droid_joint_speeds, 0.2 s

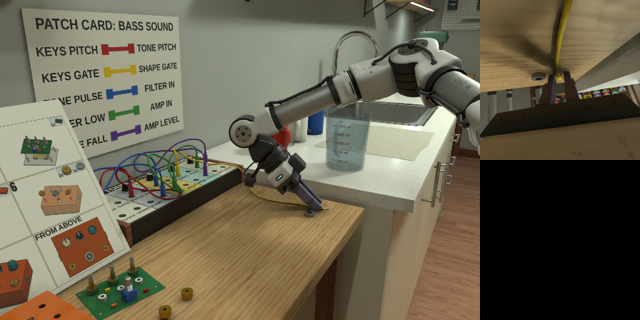R joints 58 108 -116 90 113 -110 4, 617 -230 -14, -67 -23 -71, 33 -94 0, 17. Torso joints 616. Base. Camera 338 546 342, 50 -81 -30, -85 -52 0

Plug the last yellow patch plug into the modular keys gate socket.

[-0.01, -0.01, 0.00, -0.02, 0.00, 0.00, 0.00, 1.00, -0.001, 0.000, 0.000, 0.00]
